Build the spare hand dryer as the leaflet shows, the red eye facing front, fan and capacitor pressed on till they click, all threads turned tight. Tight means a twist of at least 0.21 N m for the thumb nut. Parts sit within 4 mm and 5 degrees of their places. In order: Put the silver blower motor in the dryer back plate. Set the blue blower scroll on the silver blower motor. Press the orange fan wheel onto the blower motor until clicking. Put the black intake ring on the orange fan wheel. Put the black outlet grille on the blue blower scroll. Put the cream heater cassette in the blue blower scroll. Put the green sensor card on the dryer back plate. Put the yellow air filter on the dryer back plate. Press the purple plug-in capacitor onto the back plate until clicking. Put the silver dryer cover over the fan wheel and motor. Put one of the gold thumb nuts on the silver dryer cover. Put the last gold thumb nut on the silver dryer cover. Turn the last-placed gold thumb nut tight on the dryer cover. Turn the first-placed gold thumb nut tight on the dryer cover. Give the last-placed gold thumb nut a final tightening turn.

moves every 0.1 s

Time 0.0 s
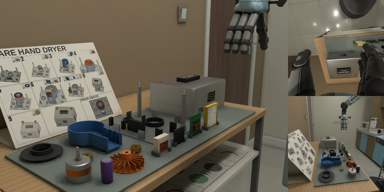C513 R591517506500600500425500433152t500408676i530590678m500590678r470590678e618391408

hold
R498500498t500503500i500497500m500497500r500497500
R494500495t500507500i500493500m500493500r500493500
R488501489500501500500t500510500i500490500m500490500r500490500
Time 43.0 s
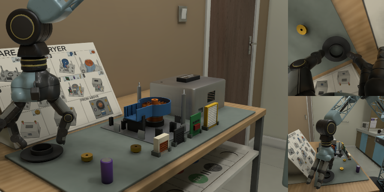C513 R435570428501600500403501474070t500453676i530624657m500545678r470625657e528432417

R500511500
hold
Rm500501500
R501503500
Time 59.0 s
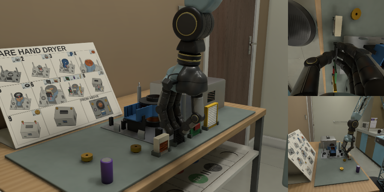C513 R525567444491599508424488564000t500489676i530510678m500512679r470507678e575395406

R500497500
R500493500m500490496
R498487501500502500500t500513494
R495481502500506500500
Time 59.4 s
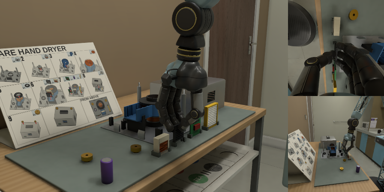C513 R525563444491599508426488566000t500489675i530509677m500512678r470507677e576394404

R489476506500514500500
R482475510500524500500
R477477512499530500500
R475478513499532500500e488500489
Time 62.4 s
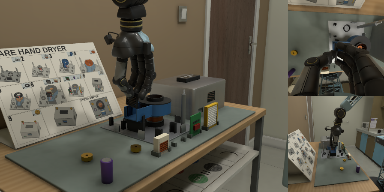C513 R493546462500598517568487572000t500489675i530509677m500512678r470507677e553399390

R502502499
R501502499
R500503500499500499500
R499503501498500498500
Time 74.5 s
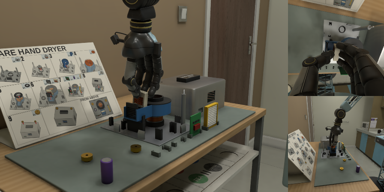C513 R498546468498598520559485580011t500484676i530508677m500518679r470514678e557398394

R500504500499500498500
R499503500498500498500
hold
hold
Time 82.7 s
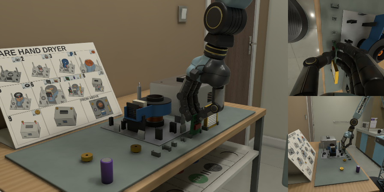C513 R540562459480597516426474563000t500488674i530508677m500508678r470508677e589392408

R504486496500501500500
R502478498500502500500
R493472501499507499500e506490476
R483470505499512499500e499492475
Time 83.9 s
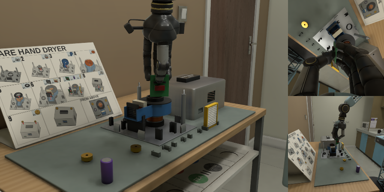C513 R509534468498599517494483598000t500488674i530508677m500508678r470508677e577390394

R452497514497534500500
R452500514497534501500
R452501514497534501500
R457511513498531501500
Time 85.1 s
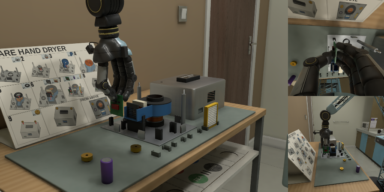C513 R479551477508599508564489576000t500488674i530508677m500508678r470508677e542413408

hold
hold
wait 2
R501502499503499502500
R502505498506498503500
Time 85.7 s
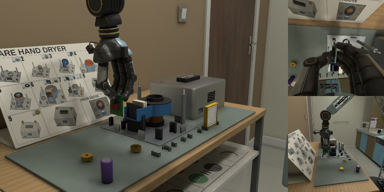C513 R479552477507599510564488576000t500488674i530508677m500508678r470508677e542413407

R503505497507498503500
R502505498506498503500
R501505499504498502500
R501504499
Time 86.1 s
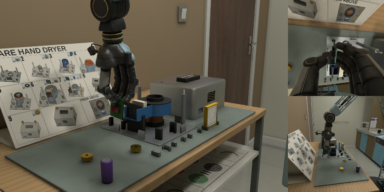C513 R480554476502598518562484577000t500488674i530508677m500508678r470508677e542411404

R501503499
R502503500
R502502500
R501502500499500499500
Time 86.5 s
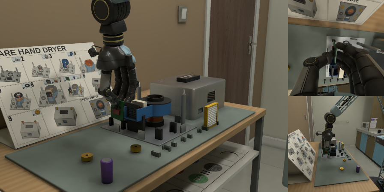C513 R480555476502598518562484577000t500488674i530508677m500508678r470508677e542411404

R500503500499500498500
R499504501499500498500
hold
Rt500532481i500484493r500484493
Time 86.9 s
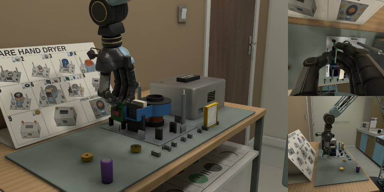C513 R480557476504598517562484577000t500488674i530508677m500508678r470508677e541412404

Rt500527485i500487494m500481491r500487495
Rt500524487i500489495m500483492r500489495
R501500500499500500500r500489495
R500501501498500498500e500503507
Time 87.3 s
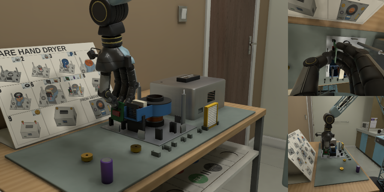C513 R480557476504598517562484577000t500488674i530508677m500508678r470508677e541412405

R498503501497500497500
R497506502497500496500
R497507503497500496500t500526486i500488495m500482492r500488495
R498508502498500497500
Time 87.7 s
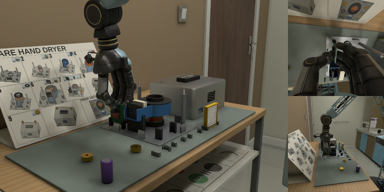C513 R479559477510599512561484578000t500488675i530508677m500508678r470508677e538416408

R499509501
R500508500
R500506500
hold
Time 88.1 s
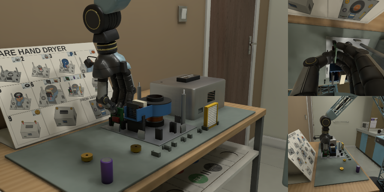C513 R479562477510599512561484578000t500488675i530508677m500508678r470508677e536418410

Rt500528484i500486494m500481490r500487494
Rt500531482i500484493m500479489r500485493
Rt500534479i500482492m500477488r500483492
Rt500526485i500487494m500483492r500487494
Rt500509496i500496498m500494498r500496498
Rt500499500i500501500m500501500r500501500
hold
Rt500499500i500501500m500501500r500501500
Rr500501500
Rt500497500i500503500m500502500r500503500
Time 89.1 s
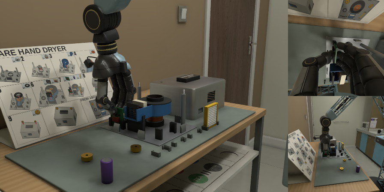C513 R479562477510599512561484578002t500485675i530510677m500511678r470510677e536418410

Rt500493500i500508500m500508499r500508500
Rt500492500i500508500m500509499
Rt500495501i500506501m500506500
Rt500499501r500503501
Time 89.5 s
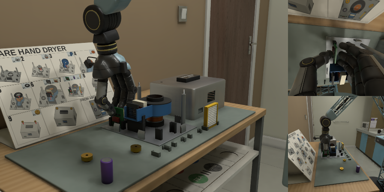C513 R479562477510599512561484578016t500479675i530518677m500518677r470517677e536418410

hold
hold
hold
R500496500
R500491500
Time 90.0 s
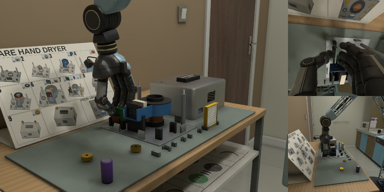C513 R479562477511599512561484578017t500479676i530519678m500519678r470518678e537418409

R501483500
R502477500499499500500
R507473501499496500500
R513473501499493499500
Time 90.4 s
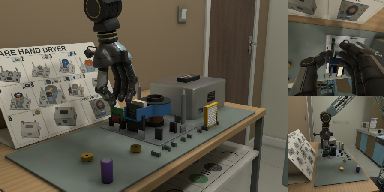C513 R480553478510599512559485579016t500479676i530519678m500519678r470519678e541413408

R520479500499489499500
R526485499499485499500
R532489501499482499500
R538489501498479498500
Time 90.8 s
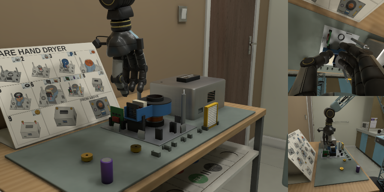C513 R489546477509599512544485589016t500479676i530519678m500519678r470519678e551406406

R544490501498475498500
R549489501498472498500
R551489501498471497500
R551489501499471497500
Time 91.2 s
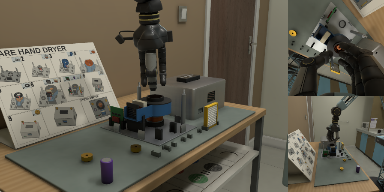C513 R511541478506599513501487599016t500479676i530519678m500519678r470519678e567397405

R551491501499471497500
R552493500499470496500
R552497501499470496500
R551503501500471497500
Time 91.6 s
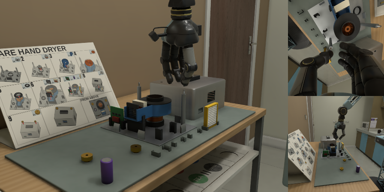C513 R532538478504599515458488590016t500479676i530519678m500519678r470519678e583391401

R547511500500474497500
R540518500500477497500
R530523500500482498500
R522522500500488499500
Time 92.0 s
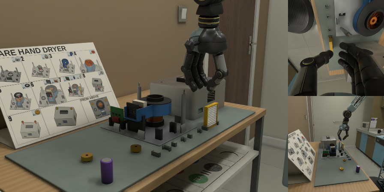C513 R549545478502599516429490570016t500479676i530519678m500519678r470519678e591390402

R513515500500493499500
R506509501500496499500
R503504500
R502502500500499500500
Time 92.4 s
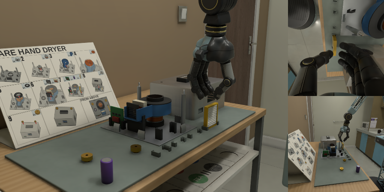C513 R553550478501599516424490565016t500479676i530519678m500519678r470519678e591391405

hold
hold
hold
R500503499t500496500i500504500m500503500r500504500
R500506499t500495500i500505500m500505500r500505500
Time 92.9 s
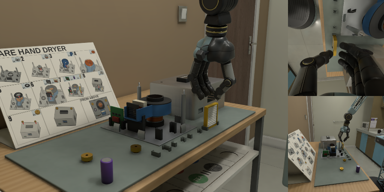C513 R554550478501599516424490564017t500479676i530519678m500519678r470519678e591391405

R500512500501499500500
R500517500e495507512
R501518500
R501515500
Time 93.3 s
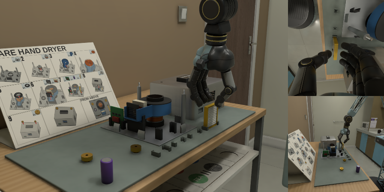C513 R554556478501599517423490564026t500475676i530523678m500523678r470523678e589393410

R500511499
R500507500
R500504500
hold
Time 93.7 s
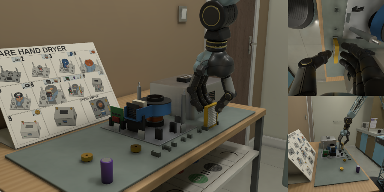C513 R554560478501599517424490564026t500474676i530524678m500524678r470523678e587395412

hold
hold
Rt500502500i500498500m500499500r500498500
Rt500505500i500495500m500496500r500495500
Ri500495500r500495500
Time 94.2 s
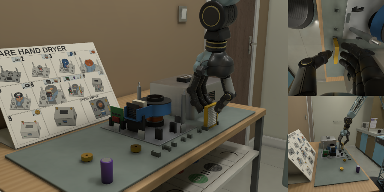C513 R554560477501599517423490564023t500476676i530522678m500523678r470522678e587395412

Rt500505500i500495500m500496500r500495500
Rt500505500i500495500m500495500r500495500
Rt500505500i500495500r500495500
Rt500505500i500495500m500495500r500494500
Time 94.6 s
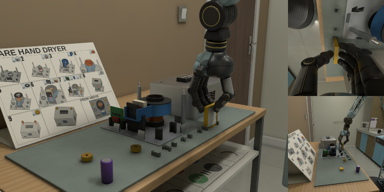C513 R554560477501599517423490564012t500482676i530516678m500517678r470516678e587395412

Rt500501500i500494500m500495500r500494500
Ri500499499m500495500r500500499
Rt500502499i500498499m500499500r500498499
Rt500517493i500492496m500494497r500491496
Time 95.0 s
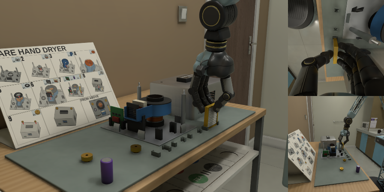C513 R554560477501599517423490564009t500481677i530514678m500513678r470514678e587395412

Rt500530485i500484494m500487494r500483494
R501499500t500539476i500478490m500480490r500478490
R500495500t500538477r500478490
R500491500m500481491
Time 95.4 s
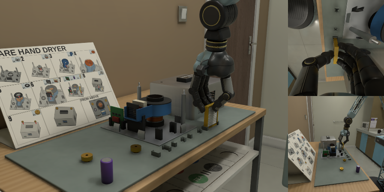C513 R554559477501599517423490564005t500484675i530513678m500513677r470513678e587394411

R499486499t500536478
R498480499
R492474496
R485469491
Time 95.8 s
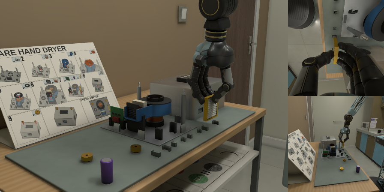C513 R553553477501598517424490564005t500484675i530513678m500513677r470513678e590391405

R477465487
R472463484
R469463482
R468465481
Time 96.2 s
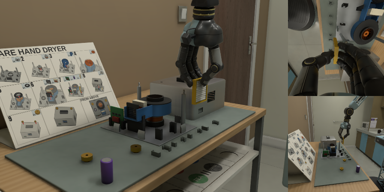C513 R541536470501598518423489563005t500484675i530513678m500513677r470513678e592387393

R470469483
R474474485
R479485488
R483496490
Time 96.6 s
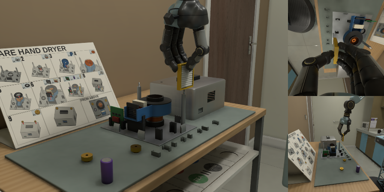C513 R530525464501598518424490564005t500484675i530513678m500513677r470513678e592385386

R485511492
R485524492
R483535490
R482539490
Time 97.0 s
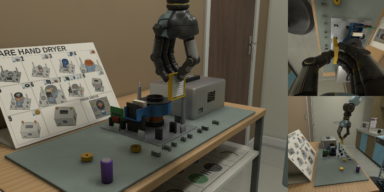C513 R523534460501598517424490564005t500484675i530513678m500513677r470513678e586387392

R484536490500500500500
R487529492
R492519494
R496511497
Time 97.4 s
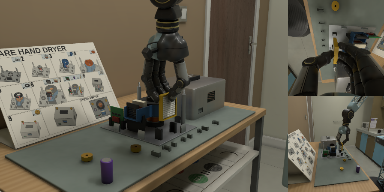C513 R517546457502599517424490564005t500484675i530513678m500513677r470513678e577392398

R498505498
R499502499
hold
hold
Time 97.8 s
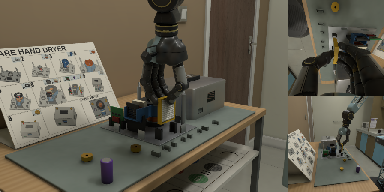C513 R516548456502598517424490564005t500484675i530513678m500513677r470513678e576392399

hold
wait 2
R501502502497499502500
R502504503495499504500
R503505504496499504500
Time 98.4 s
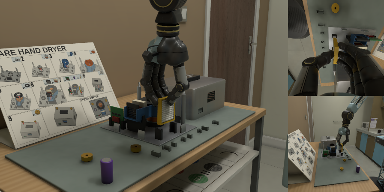C513 R517549457499599514423490563005t500484675i530513678m500513677r470513678e578393401

R502504502497499503500
R501504501498500502500
R501504502
R501504501
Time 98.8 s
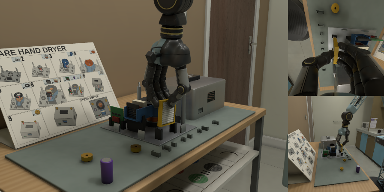C513 R517551458496599511423490563005t500484675i530513678m500513677r470513678e579393404

R501502501
R501502501
R500503501501500500500
R499503500501500499500
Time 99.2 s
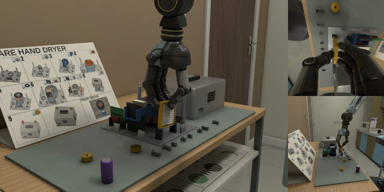C513 R517552458495599511423489563005t500484675i530513678m500513677r470513678e579394405

R499503499501500498500
R500502499501500499500
hold
hold
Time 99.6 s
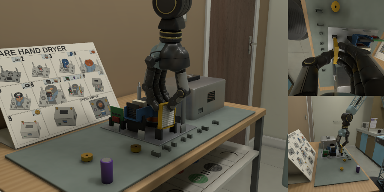C513 R517553458497599512423490563005t500484675i530513678m500513677r470513678e577394405

hold
R499502499502500499500
R498504498503500498500t500536479m500480491
R497506497504500497500
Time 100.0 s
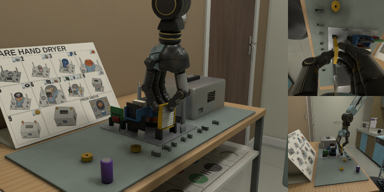C513 R517554457498599514423489563005t500484675i530513678m500513677r470513678e575394404

R497508497504500497500
R499510498
R500511499
R501509500500500499500
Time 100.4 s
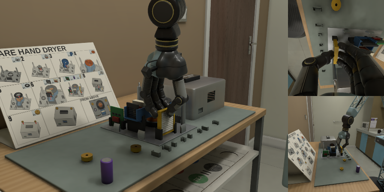C513 R516558457501598518423489563005t500484675i530513678m500513677r470513678e570396403

R500506499
hold
R500501500
hold
hold
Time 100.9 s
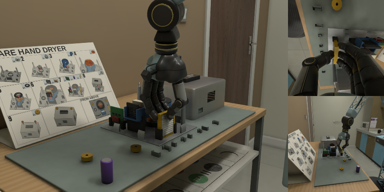C513 R516559456501598518423490563006t500484675i530513678m500513678r470513678e569397404

Rt500519492i500489496m500489496r500488496
Rt500501500i500499500m500499500r500499500
Rt500499500i500501500m500501500r500501500
hold
Rt500500499i500501499m500501499r500501499
hold
Rt500496500i500505500m500505500r500505500
Rt500494500i500507500m500506500r500507500
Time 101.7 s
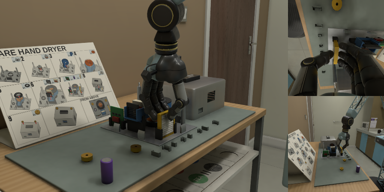C513 R516560456502598518423490563014t500480675i530517678m500517677r470517678e569397404

Rt500494500i500505500r500505500
Rt500498500i500502500m500502500
R500498500m500500501
R500495500
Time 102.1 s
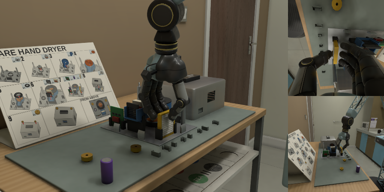C513 R516559456502598518423490563021t500477675i530521678m500521678r470521678e569396404

R500489500
R500483500
R500478500
R500476500
